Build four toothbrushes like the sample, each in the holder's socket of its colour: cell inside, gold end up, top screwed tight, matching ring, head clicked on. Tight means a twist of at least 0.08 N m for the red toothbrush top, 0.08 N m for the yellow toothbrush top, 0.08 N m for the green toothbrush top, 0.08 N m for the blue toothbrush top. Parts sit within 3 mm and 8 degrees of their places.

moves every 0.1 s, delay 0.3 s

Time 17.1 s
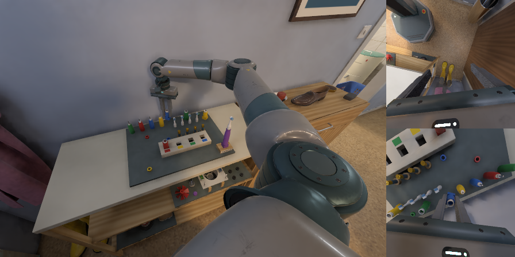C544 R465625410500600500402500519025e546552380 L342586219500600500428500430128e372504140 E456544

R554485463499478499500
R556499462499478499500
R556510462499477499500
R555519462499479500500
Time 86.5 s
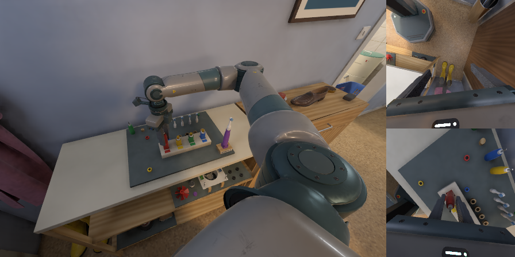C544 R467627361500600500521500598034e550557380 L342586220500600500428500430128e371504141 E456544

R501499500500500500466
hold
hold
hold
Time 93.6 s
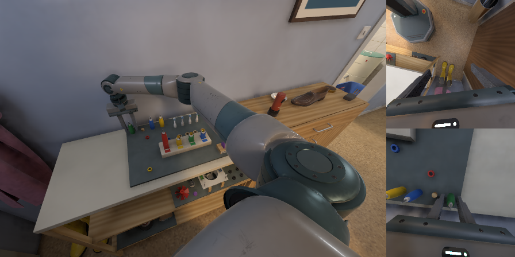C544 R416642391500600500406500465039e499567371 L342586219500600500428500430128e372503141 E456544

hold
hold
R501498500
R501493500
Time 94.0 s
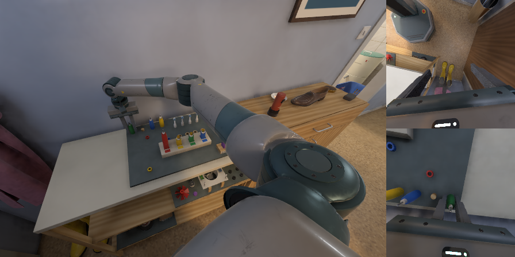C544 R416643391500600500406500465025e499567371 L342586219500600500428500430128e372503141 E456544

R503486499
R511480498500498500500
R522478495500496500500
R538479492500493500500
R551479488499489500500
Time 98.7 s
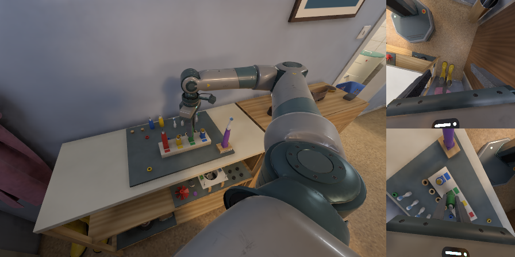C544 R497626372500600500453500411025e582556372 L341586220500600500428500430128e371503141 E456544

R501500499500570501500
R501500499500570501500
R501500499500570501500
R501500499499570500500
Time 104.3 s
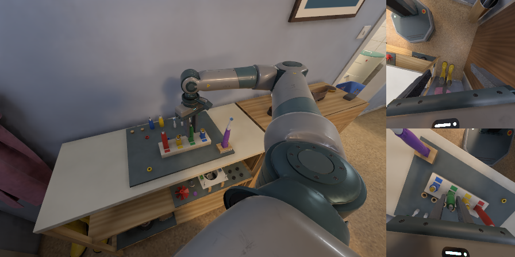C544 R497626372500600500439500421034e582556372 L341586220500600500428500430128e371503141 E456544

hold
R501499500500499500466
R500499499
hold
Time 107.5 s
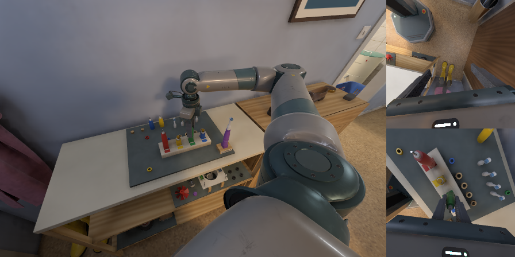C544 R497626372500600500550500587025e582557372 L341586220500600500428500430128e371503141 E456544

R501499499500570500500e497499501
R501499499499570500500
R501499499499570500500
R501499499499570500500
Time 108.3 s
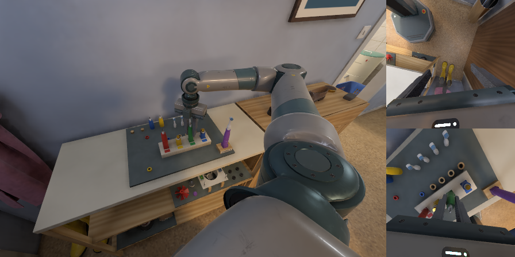C544 R497627372500600500582500442025e582558372 L341586220500600500428500430128e371503141 E456544

hold
hold
R500500499500499500500
R500500499500487500500
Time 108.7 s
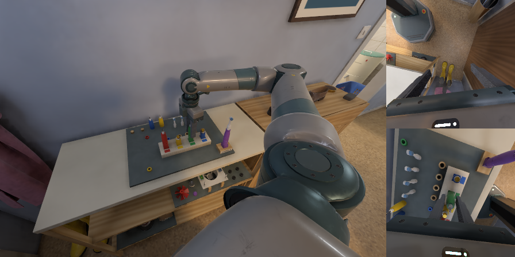C544 R497627372500600501547501412034e582558372 L341586220500600500428500430128e371503141 E456544

R500499499500474500500
R501499499500457500500
R501499500500446500500
R501499500500440500500
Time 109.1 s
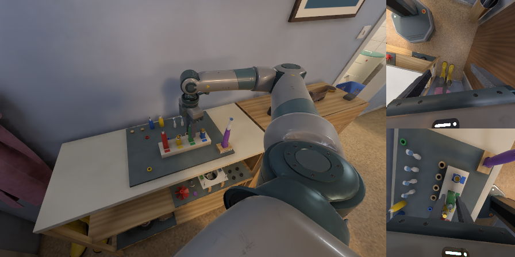C544 R497627372500600500557500418034e582558372 L341586220500600500428500430128e371503141 E456544

R501499500500438500500e497497501
R501499499500437500500
R501499499500437500500
R501499499500437500500
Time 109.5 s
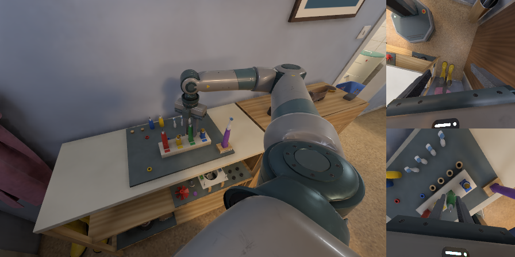C544 R497627372500600500596500471034e582558372 L341586220500600500428500430128e371503141 E456544

R501500499500437500500
R500500499500437500500
R500499499500439500500e499498501
R500499500500445500500
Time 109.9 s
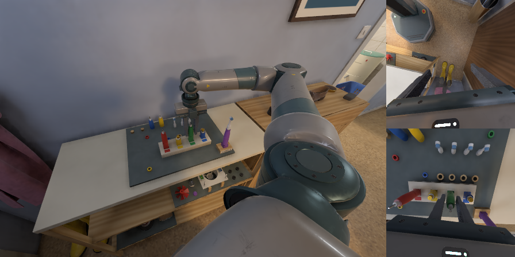C544 R497627372500600500590500544034e582557372 L341586220500600500428500430128e371503141 E456544

R501499500500455500500
R501499499500471500500
R501499499
hold
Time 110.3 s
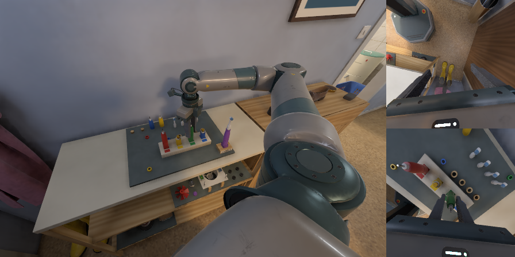C544 R497627372500600500543500590034e582557372 L341586220500600500428500430128e371503141 E456544

R501499500500500501466
hold
R501500499500500500500
hold
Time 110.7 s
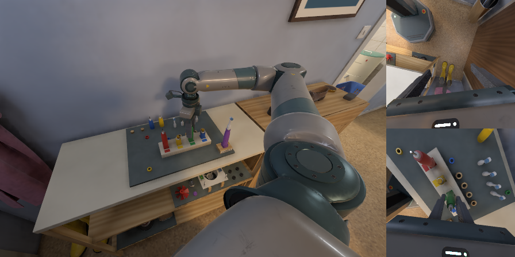C544 R497627372500600500531500595030e582557372 L341586220500600500428500430128e371503141 E456544

R501500499500502500500
R501500499500514500500
R501500499500529500500
R501500499500547500500
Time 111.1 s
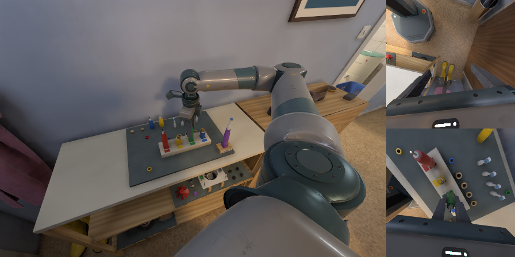C544 R497627372500600500532500595025e582557372 L341586220500600500428500430128e371503141 E456544

R501500499500559500500e497499501
R501500499500566500500
R501500499500569500500
R501500499500569500500
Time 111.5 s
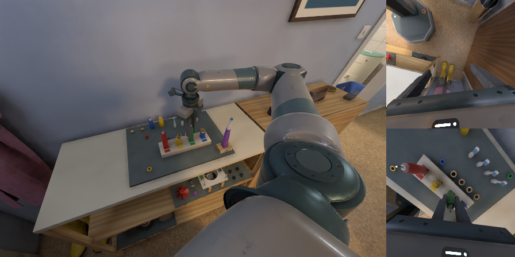C544 R497627372500600500571500571025e582557372 L341586220500600500428500430128e371503141 E456544

R501500499500570500500
R501500499499569500500e497499501
R501500499499568500500
R501500499500561500500
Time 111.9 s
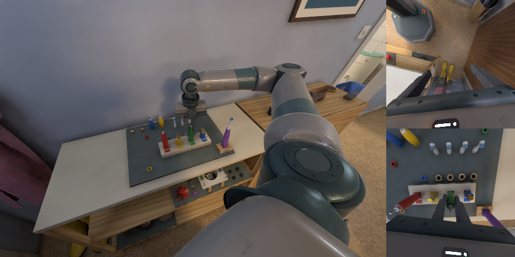C544 R497627372500600501600500496025e582558372 L341586220500600500428500430128e371503141 E456544

R500500499500551500500
R500500499500532500500
hold
R501499500500506500500
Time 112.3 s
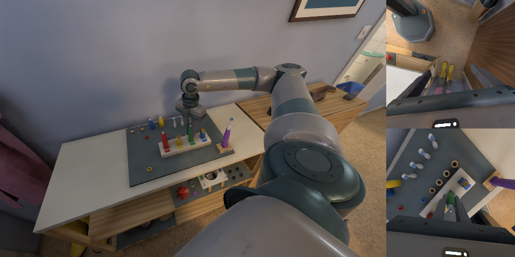C544 R497627372500600500572500431025e582558372 L341586220500600500428500430128e371503141 E456544

hold
hold
hold
hold
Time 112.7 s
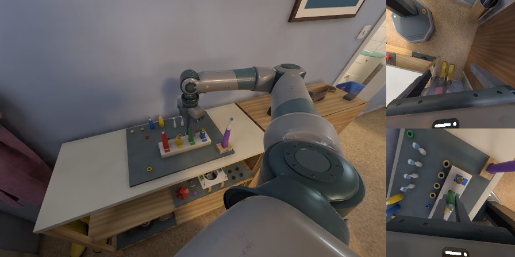C544 R497627372500600500561500421025e582558372 L341586220500600500428500430128e371503141 E456544

hold
hold
R502499500
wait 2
R502499500500502500500
R502499500500503500500
R501499500500505500500
R501499500500505500500
hold
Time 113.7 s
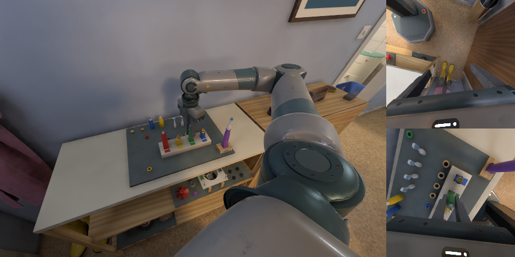C544 R497627372500600500561500421025e582558372 L341586220500600500428500430128e371503141 E456544

hold
hold
R501499499500501500514
hold
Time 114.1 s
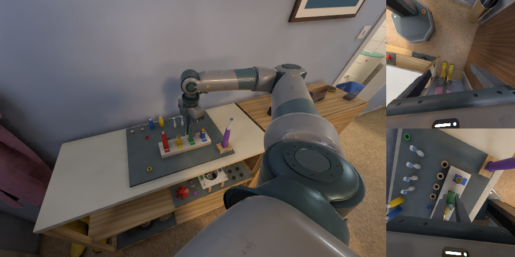C544 R497627372500600500557500418025e582558372 L341586220500600500428500430128e371503141 E456544

hold
hold
R501496499501496500500
R501490499501487500500
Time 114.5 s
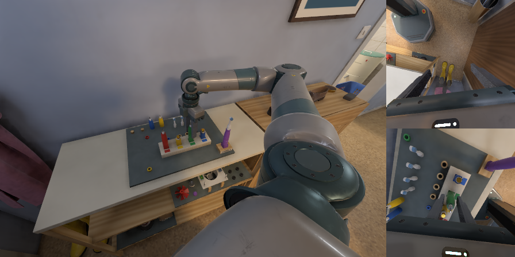C544 R497627372500600500557500418039e582558372 L341586220500600500428500430128e371503141 E456544

R501480499500473500500
R500471500500457500500
R500465500500445500500
R501463499500438500500e496487502
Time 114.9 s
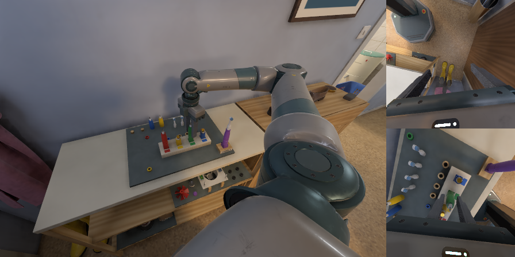C544 R497624372500600500567500426039e582557372 L341586220500600500428500430128e371503141 E456544

R498464501500435500500e494488503
R493467505500433500500e488488506
R486475511500433500500e481493508
R479484517500433500500e475496510
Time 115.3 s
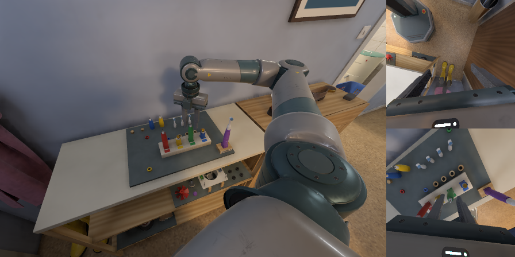C544 R497612372500600500599500485039e582553372 L341586220500600500428500430128e371503141 E456544

R474493520500433500500e471500510
R473499522501433500500e469502510
R472503522501433500500e471504509
R473505522501433500500e470503509
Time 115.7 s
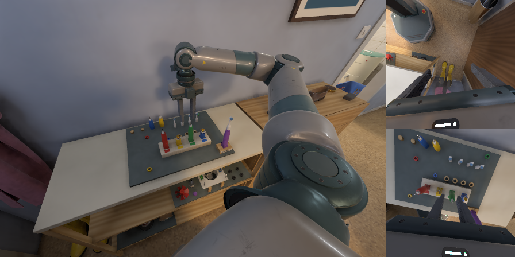C544 R491606377500600499580500561039e575551375 L341586220500600500428500430128e371503141 E456544

R473507522501434500500
R473508521501435501500
R474508520500436501500
R474509520500436500500
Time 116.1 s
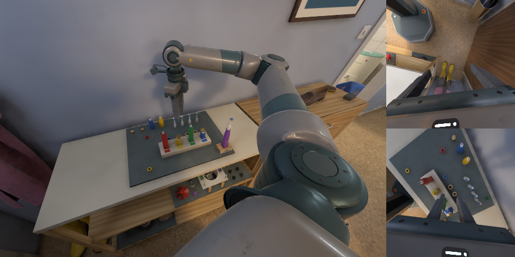C544 R481607385500600500512500599039e564552378 L342586220500600500428500430128e372503141 E456544

R474509521501436500500
R474510521501436500500e470502504
R475511520501437501500
R475511520501437501500
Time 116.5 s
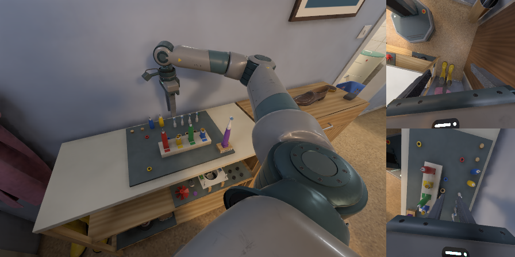C544 R472610392500600499440501580039e555554380 L342586220500600500428500430128e372503141 E456544

R475511520501437501500
R475513520501441500500
R476514519501448500500
R480514515501462500500
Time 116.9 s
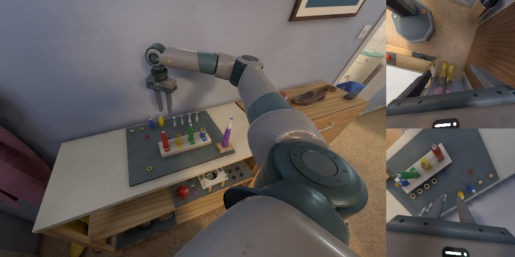C544 R463613399500600500402500518039e545554381 L342585220500600500428500430128e372503141 E456544

R487512511501477500500
R493508506
R498504503
R500502500500499501500
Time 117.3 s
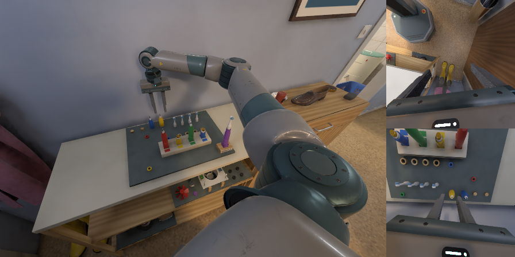C544 R455619405500600500405500468039e537556380 L342585219500600500428500430128e372503141 E456544

R501500500
hold
hold
hold
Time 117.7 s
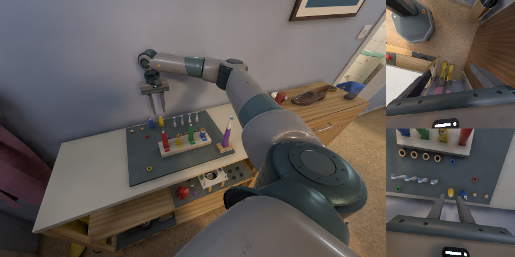C544 R454620406500600500406500465039e536557380 L342585219500600500428500430128e372503141 E456544

R501507499
R501517499
R501533499
R501544500
R501547500
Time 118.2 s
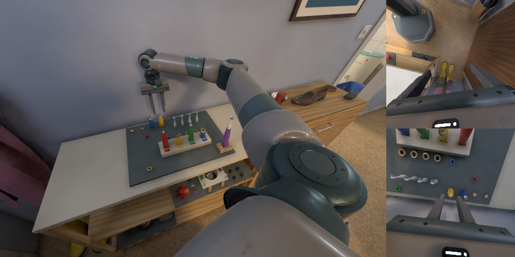C544 R454621406500600500406500465039e536558380 L342585219500600500428500430128e372503141 E456544

R501543499
R501529499
R501517499
hold
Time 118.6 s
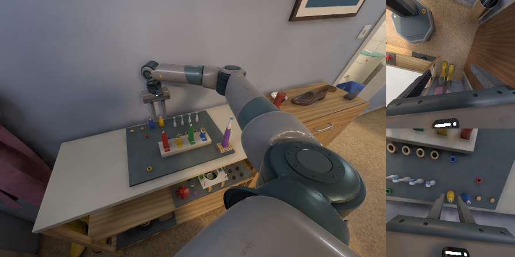C544 R454636406500600500406500465039e535565380 L342585219500600500428500430128e372503141 E456544

R501502499501500500461
hold
hold
R501499500
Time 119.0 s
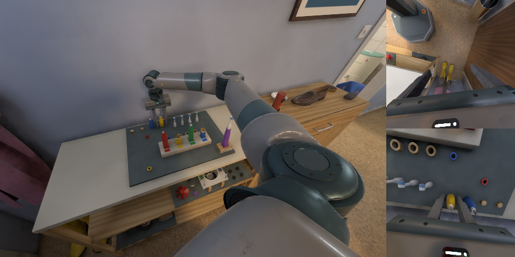C544 R454642406500600500406500465039e535567379 L342585219500600500428500430128e372503141 E456544

R501498500
R501492500
R502485498
R506478492500497500500
R512474483500491500500
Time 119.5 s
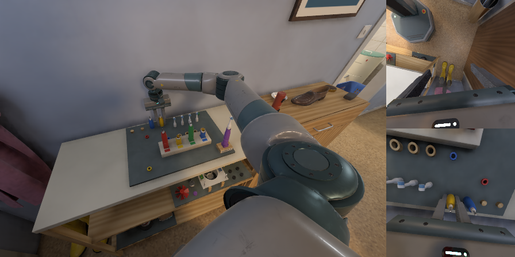C544 R454642406500600500406500465025e535567379 L342585219500600500428500430128e372503141 E456544

R522472470499481500500
R530471459499471500500
R535471452499462500500
R537472449499456499500
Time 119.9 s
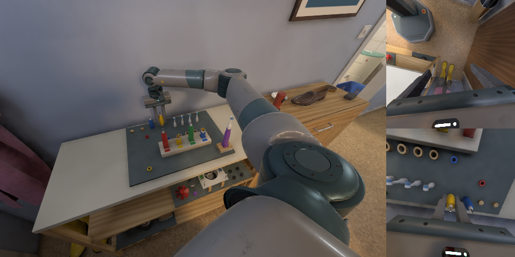C544 R457635402500600501409500459025e541563380 L342585219500600500428500430128e372503141 E456544

R538473448499452499500
R537474448499453499500
R535477450499458499500e531488495
R532481455499467499500e525489495 Le499499503
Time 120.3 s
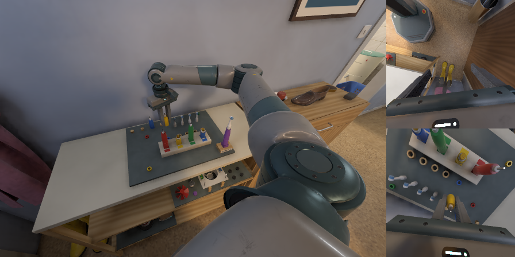C544 R468625387499600501435500424025e555559379 L342585219500600500428500430128e372503141 E456544

R525489465499478499500
R517497477499488499500
R508501488
R504503495499498500500
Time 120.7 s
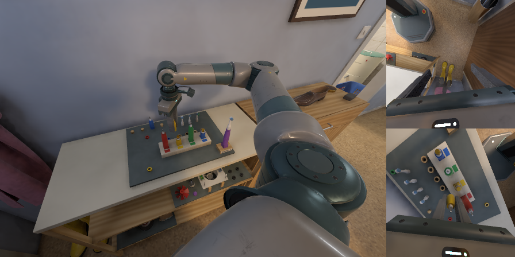C544 R479619371499600501476501403025e565557378 L341586220500600500428500430128e371504141 E456544

R502503498
R501502499
R501501499
R500501500
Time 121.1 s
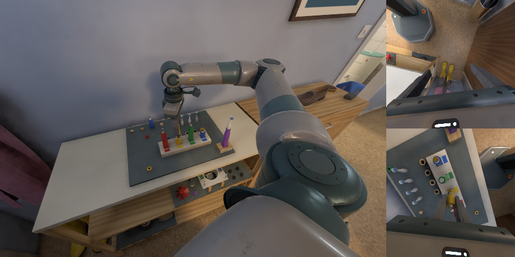C544 R482618366500600500484500401025e566556377 L341585220500600500428500430128e372503141 E456544

hold
hold
hold
R501499499
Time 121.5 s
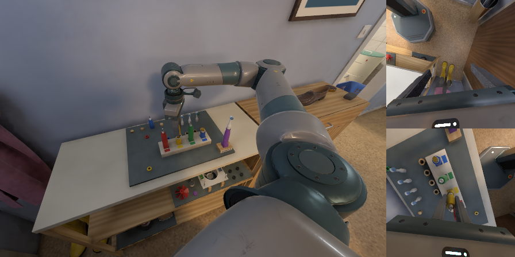C544 R482619367500600500484500401025e566556377 L341585220500600500428500430128e372503141 E456544

hold
R501500499
R502503499
R502506499
R502509499
R501510500
